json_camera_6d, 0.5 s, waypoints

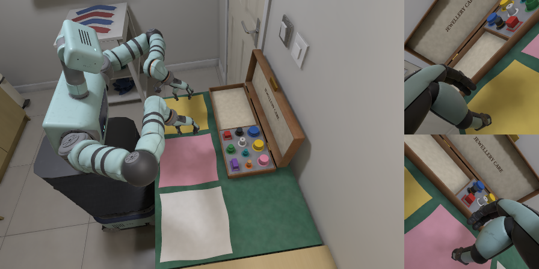R -62 -11 966, 7 60 80, 99 -15 3, 45, tips 12 11 105, 18 68 105, 3 69 106. L -90 -174 1089, 7 60 80, -99 15 -3, 45, tips 13 -11 105, 18 -68 105, 4 -68 105. Base. Camera 883, -7 -60 -80
{"right": {"position": [-0.062, -0.011, 0.966], "rotation": [-0.134, -0.787, 0.603, 0.988, -0.150, 0.025], "gripper": 0.045, "thumb": [0.012, 0.011, 0.105], "index": [0.018, 0.068, 0.105], "middle": [0.003, 0.069, 0.106]}, "left": {"position": [-0.090, -0.174, 1.089], "rotation": [0.133, 0.786, -0.603, -0.989, 0.147, -0.026], "gripper": 0.045, "thumb": [0.013, -0.011, 0.105], "index": [0.018, -0.068, 0.105], "middle": [0.004, -0.068, 0.105]}, "base": [0.000, 0.000, 0.000]}

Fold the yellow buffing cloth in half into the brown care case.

{"right": {"position": [-0.061, -0.012, 0.967], "rotation": [-0.134, -0.787, 0.602, 0.989, -0.148, 0.026], "gripper": 0.045, "thumb": [0.013, 0.010, 0.105], "index": [0.018, 0.068, 0.105], "middle": [0.003, 0.069, 0.105]}, "left": {"position": [-0.088, -0.174, 1.090], "rotation": [0.132, 0.787, -0.602, -0.989, 0.145, -0.028], "gripper": 0.045, "thumb": [0.013, -0.011, 0.104], "index": [0.018, -0.068, 0.105], "middle": [0.004, -0.068, 0.105]}, "base": [-0.021, 0.105, -0.001]}
